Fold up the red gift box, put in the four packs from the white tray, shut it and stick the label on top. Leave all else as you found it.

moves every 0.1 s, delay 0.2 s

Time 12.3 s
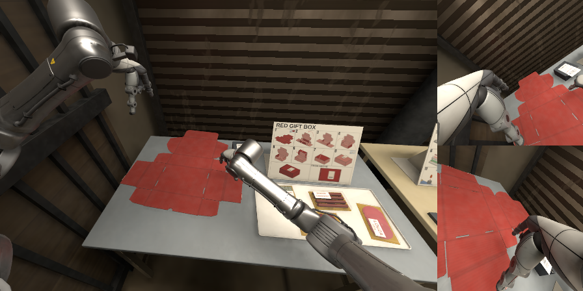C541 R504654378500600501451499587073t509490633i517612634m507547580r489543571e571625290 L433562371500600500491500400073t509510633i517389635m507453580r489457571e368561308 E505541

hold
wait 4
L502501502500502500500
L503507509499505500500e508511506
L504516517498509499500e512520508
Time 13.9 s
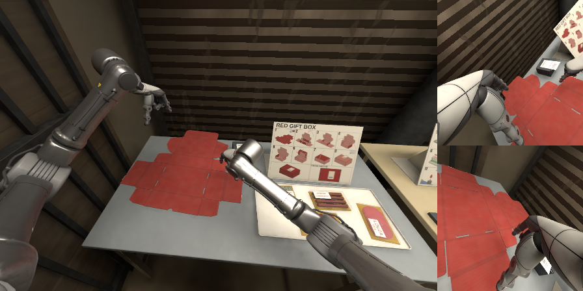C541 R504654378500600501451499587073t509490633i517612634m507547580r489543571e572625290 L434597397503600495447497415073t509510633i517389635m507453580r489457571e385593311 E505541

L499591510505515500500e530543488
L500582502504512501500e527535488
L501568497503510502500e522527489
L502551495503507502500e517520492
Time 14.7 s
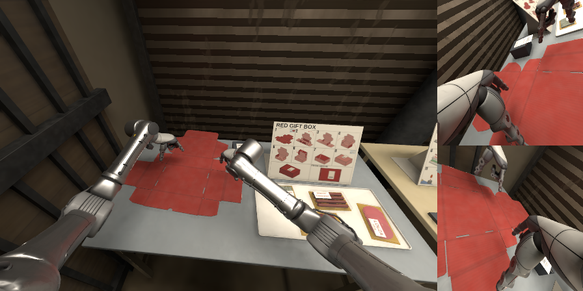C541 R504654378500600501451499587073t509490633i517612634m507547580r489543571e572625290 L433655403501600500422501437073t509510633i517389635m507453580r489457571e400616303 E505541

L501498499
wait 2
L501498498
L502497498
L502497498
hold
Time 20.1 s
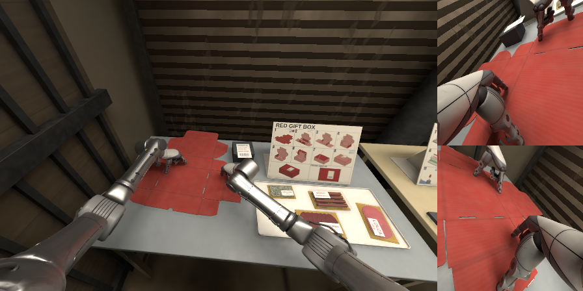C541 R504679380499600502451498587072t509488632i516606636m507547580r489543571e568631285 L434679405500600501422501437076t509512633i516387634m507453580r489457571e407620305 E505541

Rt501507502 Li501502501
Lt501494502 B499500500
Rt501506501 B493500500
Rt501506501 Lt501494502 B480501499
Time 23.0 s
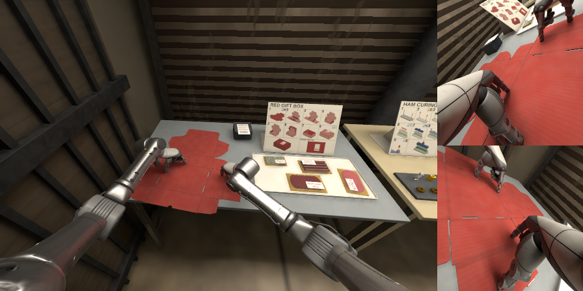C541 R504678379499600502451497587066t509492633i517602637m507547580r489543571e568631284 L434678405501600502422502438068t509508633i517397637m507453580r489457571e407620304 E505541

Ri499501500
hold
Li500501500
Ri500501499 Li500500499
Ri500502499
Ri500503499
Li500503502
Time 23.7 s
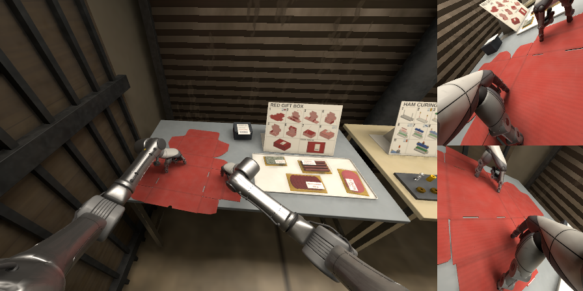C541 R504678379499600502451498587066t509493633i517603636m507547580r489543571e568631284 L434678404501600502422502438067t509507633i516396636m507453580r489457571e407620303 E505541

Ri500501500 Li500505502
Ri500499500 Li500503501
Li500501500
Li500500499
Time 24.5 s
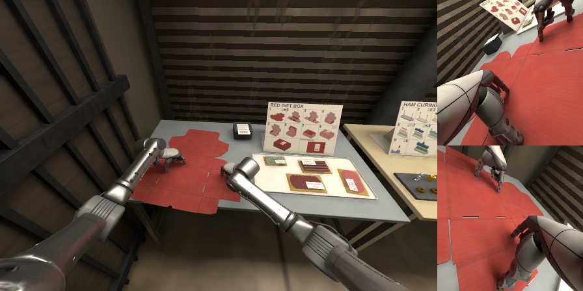C541 R504678379499600502451498587066t509493633i517604636m507547580r489543571e568631284 L434678404501600502422502437067t509507633i516396636m507453580r489457571e407620303 E505541

hold
Ri500499500 Li501499499
Li501498499
hold
Li500499500
Ri500499500 Li500501501
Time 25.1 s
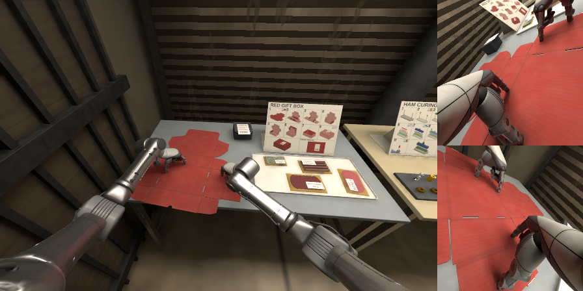C541 R504678379499600502451498587066t509493633i517604636m507547580r489543571e568631284 L434678404501600501422502437068t509507633i517394635m507453580r489457571e407620303 E505541

Li500502501
hold
hold
Li500501500
hold
Ri500498501
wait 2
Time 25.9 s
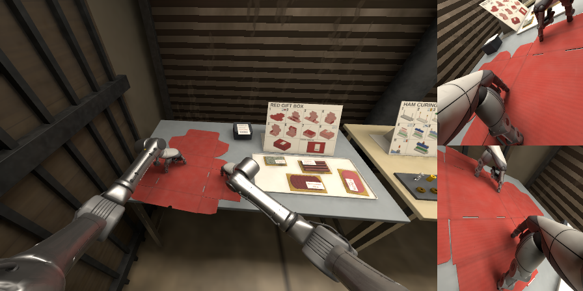C541 R504678379499600502451498587066t509493633i517604636m507547580r489543571e568631284 L434678404501600502422502437067t509507633i517395636m507453580r489457571e407620303 E505541

Ri500498500
Ri500499500
Ri500500499
hold
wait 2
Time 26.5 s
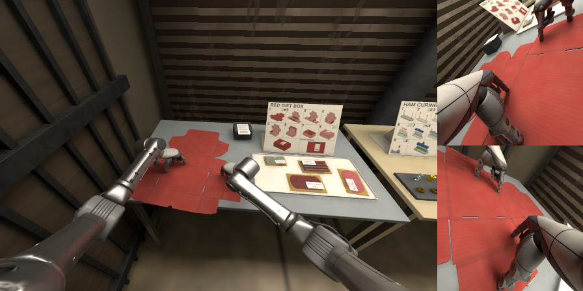C541 R504678379499600502451498587066t509493633i517604636m507547580r489543571e568631284 L434678404501600502422502437067t509507633i517395636m507453580r489457571e407620303 E505541

Ri500499501 Li499502500
Ri500498501
Ri500497501
hold
Li500502501
Li500503501
hold
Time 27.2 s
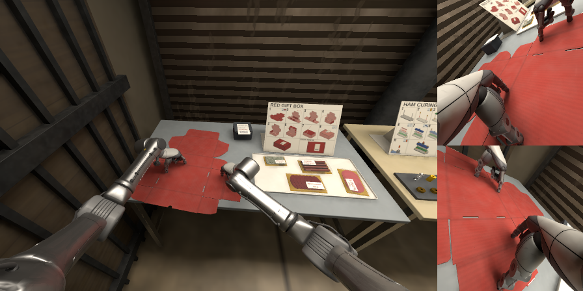C541 R504678379499600502451498587066t509493633i516603636m507547580r489543571e568631284 L434678404501600502422502438067t509507633i516396636m507453580r489457571e407620303 E505541

Ri501498500
Li501502500
hold
Ri500498501
L501502498
R501500498 L501503497i500503501
R504500490500499500500 L504503487500499500500
R507500480 L507503475
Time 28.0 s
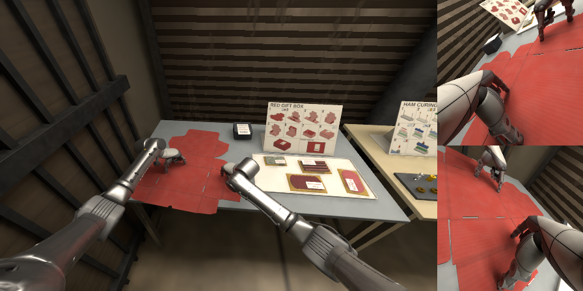C541 R504678379499600502451498587065t509493633i517602637m507547580r489543571e568631284 L434678404501600502422502437067t509507633i517396636m507453580r489457571e407620303 E505541

R510500473500498500500i500499500 L508503466500498499500i501504501
R511501471i500500499 L508503464500498499500i502504501
R511501472500498500500i500501499 L509504465499498499500
R511501473499497500500i500506499 L510504466499497499500i501502500
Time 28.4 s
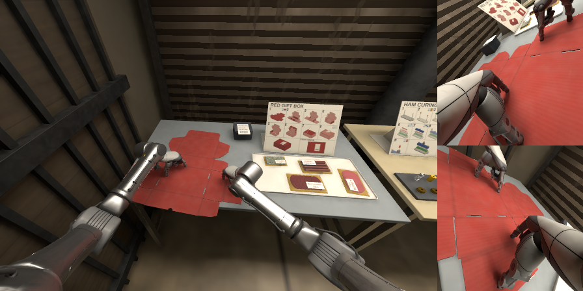C541 R507678371499600502449498586063t509495633i517602637m507547580r489543571e574634277 L437678395501600502423502436066t509507633i516397636m507453580r489457571e403628292 E505541

R511501473i500509499 L509504465
R511501473500498500500i500508498 L509504465499498500500i501501500
R511500472500497500500 L509504465499498500500
R511501473 L509503466499498499500i501503501
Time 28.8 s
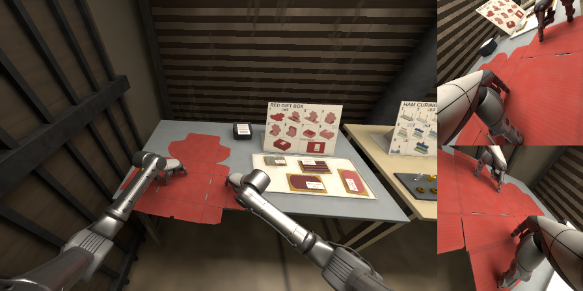C541 R511678360499600502447498585067t510495633i517609635m507547580r489543571e581637268 L440678382501600502426502433066t509507633i517397636m507453580r489457571e401635279 E505541

R508501480500498501500 L506503474499498499500
R504501489t500497500 L504503485
R500501498t500496499 L501504496
R498501504t500498499 L499504502
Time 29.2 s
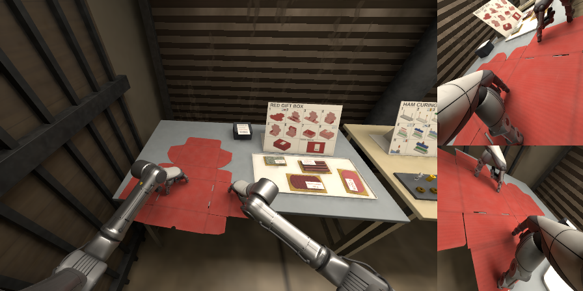C541 R515678351499600502444497583069t509495633i517612634m507547580r489543571e585638263 L443678371501600502428502431067t509507633i517397636m507453580r489457571e400639271 E505541

R499500505t500501500 L499504503
Rt501504501
L499504500i498501500
Li498500500
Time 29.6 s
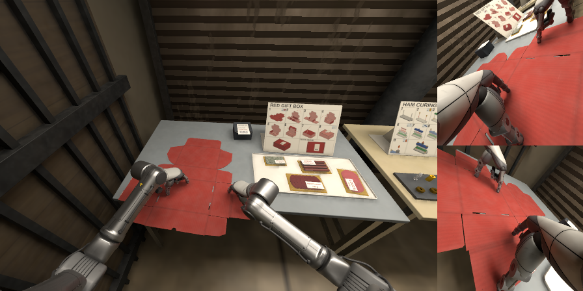C541 R515678353499600502444498583071t509492632i517612634m507547580r489543571e585638264 L443678371502600502428503431066t509508633i519399637m507453580r489457571e400638272 E505541

Rt500502501
Rt500501500 Li497499500
Li497499499
Li498498499
Li499497499
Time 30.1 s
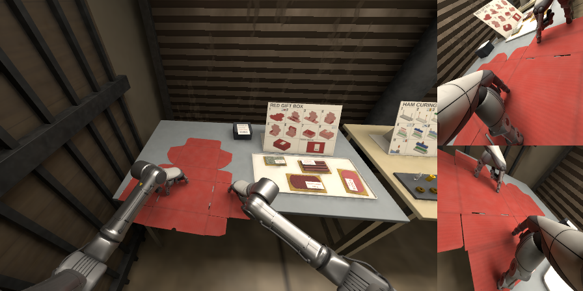C541 R515678353498600502444498583070t509493633i517612634m507547580r489543571e585638264 L443678371502600501428502431066t509508633i516398637m507453580r489457571e400638272 E505541

Li499493498
Li499491497
Li499490497
Li499488496
Li499488496
Li500489496
hold
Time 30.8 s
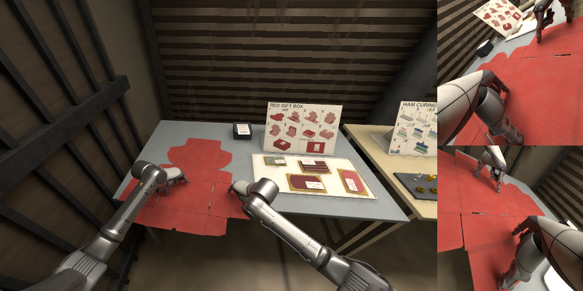C541 R515678353498600502444498583070t509493633i517612634m507547580r489543571e585638264 L443679371501600501428501431069t509508633i515393636m507453580r489457571e400638272 E505541

Li500493497
Li501498500
R499502499 L499503499i501500500
R499505499 L499505499
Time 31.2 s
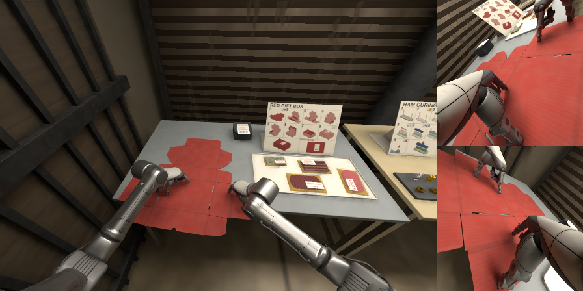C541 R515678352498600502444498583070t509493633i517612634m507547580r489543571e585638264 L443679371500600501428501431072t509508633i516387634m507453580r489457571e400638272 E505541

R500507497 L499507496501500499500
R500508492500499500500 L498507489501499499500
R499508486500498500500t500501501 L497508481e501508479
R499508482501498501500 L496507476501498498500e500510474
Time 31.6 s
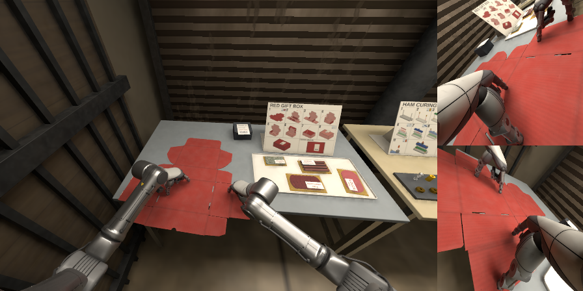C541 R515679352500600501443499582069t509494633i517612634m507547580r489543571e585638264 L443679370499600501428500430071t509507633i516387634m507453580r489457571e400639271 E505541

R500507484 L497507477501497498500i500501501
R500507489501499502500 L498508485i500502501
R500507497 L500508495
R501507503 L500508501
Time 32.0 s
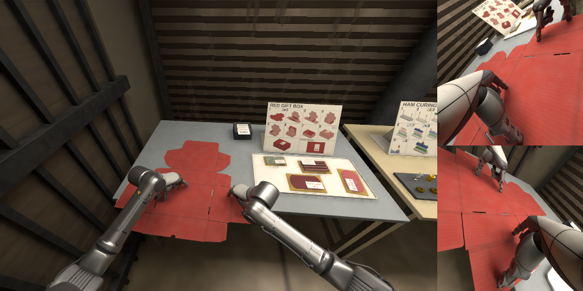C541 R514678347500600501441499580069t509495634i517613634m507547580r489543571e586638262 L441679364499600501430500428070t509506633i516387634m507453580r489457571e400641265 E505541

R501507505i500499500 L500508503i500502501
Rt500501500
hold
Ri499499500
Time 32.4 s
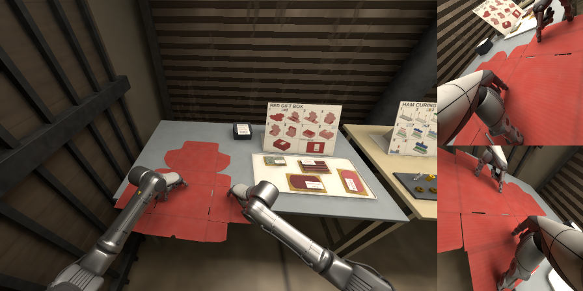C541 R514679349499600500441499581071t509491633i517611634m507547580r489543571e586638264 L442679365500600501431500428072t509508633i517389635m507453580r489457571e401641266 E505541

Ri499497501
Ri499496502
Ri499494502
Ri500494502 Li499499500
Ri500494501
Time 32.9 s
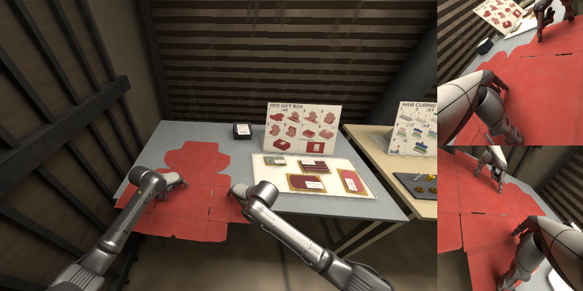C541 R514679349499600501441499581071t509490632i516609635m507547580r489543571e586638263 L442679365500600501431500428072t509509633i517389635m507453580r489457571e401641266 E505541

hold
Ri500496501
Li499498499
Ri500495501
Li499497499
Ri499495501
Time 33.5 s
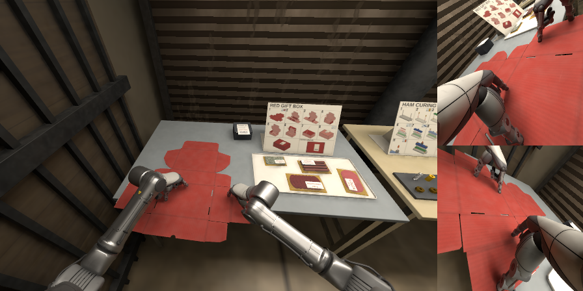C541 R514679349499600501441498581071t509490632i517608635m507547580r489543571e586638263 L442679365500600501431500428072t509509633i517390635m507453580r489457571e401641266 E505541

Ri499494501
Ri499493501 Li499497499
hold
Ri500492502
Ri500491502
Ri500490502
R503507500
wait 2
R503507500i500491502 L499497500
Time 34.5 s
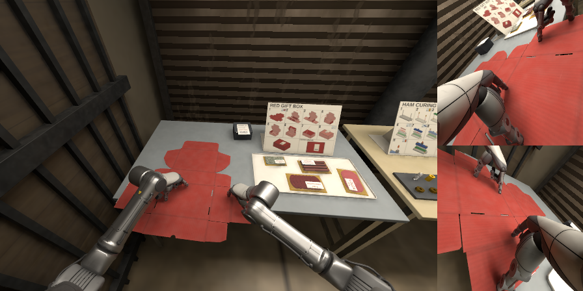C541 R514679349498600501441498581071t509489632i516607635m507547580r489543571e586638263 L442679365499600500431500428072t509508633i516387634m507453580r489457571e401641266 E505541

L499489502
L498485509501502498500t500500501
L497487516501503499500t500503500i501501500
L496494521500504500500t500503500i501502501
L496501522500504500500t500502500
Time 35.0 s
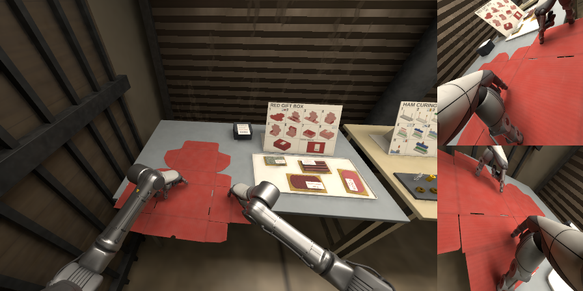C541 R514678349498600502441497581071t509489632i517605636m507547580r489543571e587638262 L442675367501600501430502429072t509507633i516386634m507453580r489457571e399639269 E505541

L497508514500503500500t500501500
L499512505
L501513500
L501513499
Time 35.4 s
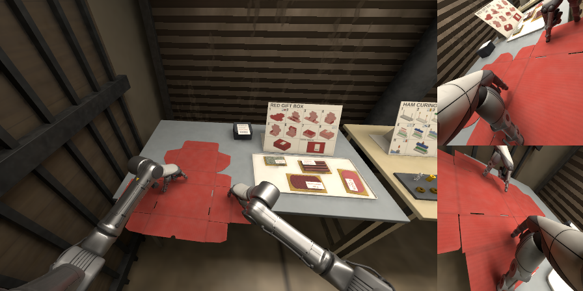C541 R514678348498600502441497581071t509489632i517605636m507547580r489543571e587638261 L440677374501600501426501433074t509510633i517388634m507453580r489457571e399636275 E505541

L501508499
hold
hold
hold
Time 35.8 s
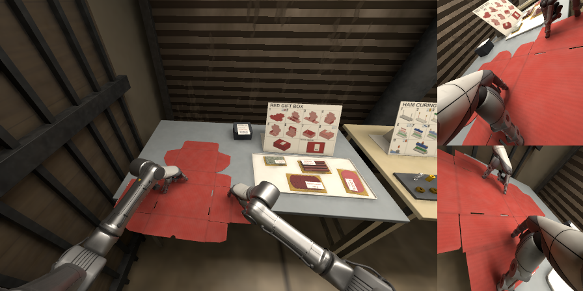C541 R514679349498600502441498581070t509490632i516605636m507547580r489543571e586638262 L440679375500600501426501433075t509511633i516388634m507453580r489457571e399636276 E505541

hold
Lt500498501
hold
hold
Lt501497501
hold
Lt501496501i500499500
hold
hold
Lt501495502
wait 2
R503505499t501505502
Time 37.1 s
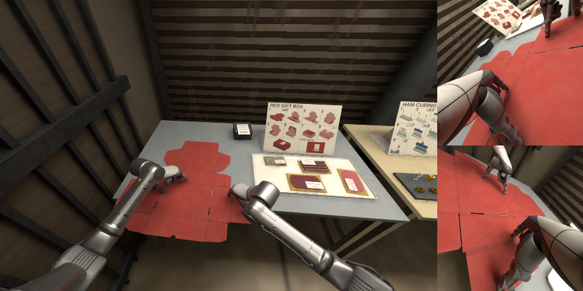C541 R514678349498600502441498581070t509490632i516605636m507547580r489543571e586638262 L440679375500600501426501433075t509511633i516388634m507453580r489457571e399636276 E505541

R502494498t502510502i500495500 L501509498t501495502
R499482496501499501500t502512502i500494500 L501512498
R489480488504496504500t502511500i500495499 L500514498t501494502
R480488478505493506500t502509499i500493498 L499516498t501493502i500498499
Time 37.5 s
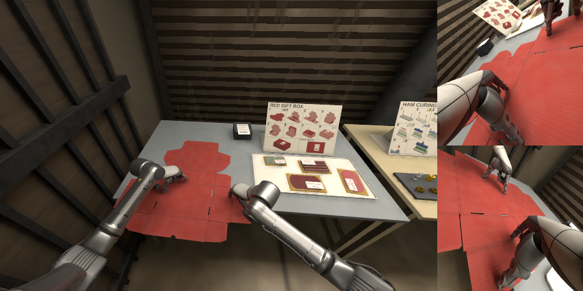C541 R514675348498600502440497580058t510499634i516600636m507547580r489543571e587638262 L440679375500600502426501432076t508512632i516389635m507453580r489457571e399637275 E505541

R475495472506492507500t502508496i500491494 Lt501492503
R473497472506492508500t502509493i500491491 Lt501491503i500497499
R472497472506492508500t502509491i500491490 L499516497t501490503
R473497472507492508500t502507493i500496495 Lt501490503i500496499
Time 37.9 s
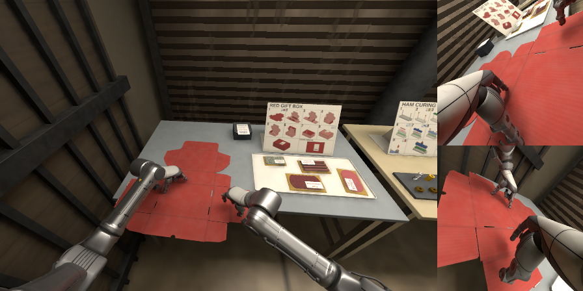C541 R504671338488599510433484573040t513511630i517588630m507547580r489543571e587641255 L439679376500600502426502433076t508513632i516390635m507453580r489457571e399637276 E505541

R473497471507492508500t501503496i500496497 Lt501489503
R473497471506492509500t501502498 Li500497499
R473497472506491509500 Lt501489503
R473498472506491508500t500502499
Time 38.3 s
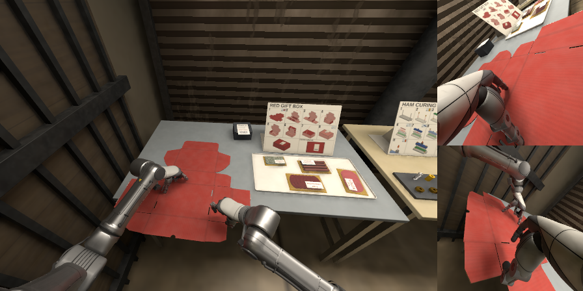C541 R492670326475595518428469562030t514518623i517582623m507547580r489543571e586644244 L439679376500600502426501433076t508512632i516388634m507453580r489457571e399636277 E505541

R474498472506492508500t500507501i501491498m500500499r500500499 Lt501488503
R473498472506492508500t500500499i500500501m500501500r499500500
R474498472506492508500t500499500i500502501m500500501r500500501
R475500475506492508500m500500501r500500501 Lt502488503
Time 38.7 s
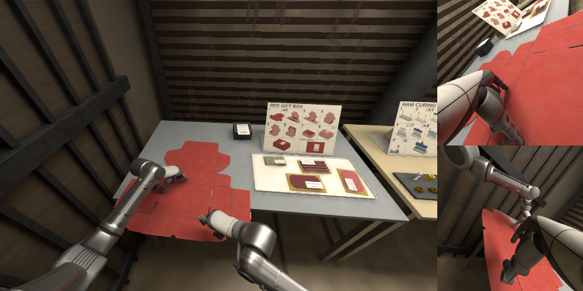C541 R480668314462589523425455549023t515522623i517577623m507547580r489543571e584645236 L439679376499600501426501433076t509512632i516387634m507453580r489457571e399636277 E505541

R479508481505493507500 Lt502487503
R484517489503495505500
R490528498502497503500 Lt502487504i501499500
R494534507
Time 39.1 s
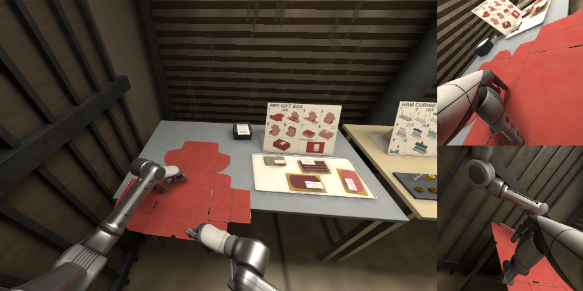C541 R471671305451583526426445538028t515520623i517581624m507547581r489543572e583646232 L439679376499600501426500433076t509512632i516387634m507453580r489457571e399636277 E505541

R496528515 Lt502486504
R495517520
R494505523
R495494522
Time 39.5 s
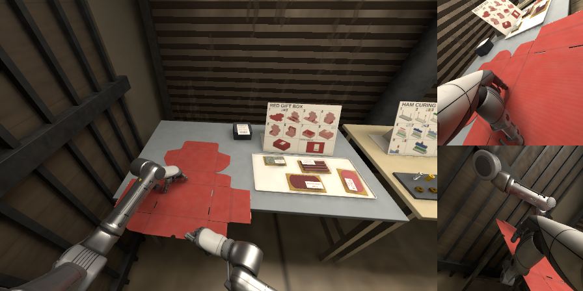C541 R468682310450583526426443537028t515520623i517581624m507547581r489543572e581646237 L439679376499600502426501432075t509511633i516387634m507453580r489457571e399636277 E505541

R497480517499501499500 Li501500500
R499469514499502498500 Li500501500
R499464517498502496500t501505500
R499466522497501495500t501507499 Lt502487504i502502501
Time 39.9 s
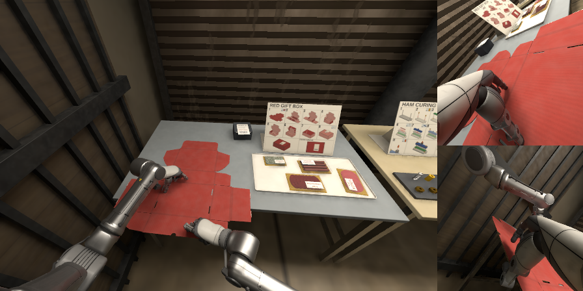C541 R467675317451583526426445539032t514515623i517581624m507547581r489543572e579646243 L439679376499600502426500432075t509510633i515386633m507453580r489457571e399636277 E505541

R500472529497501494500t501507499
R501478534497501494500t502508499
R502486537497501494500 Li503503501
R502494539497501494500t501507500
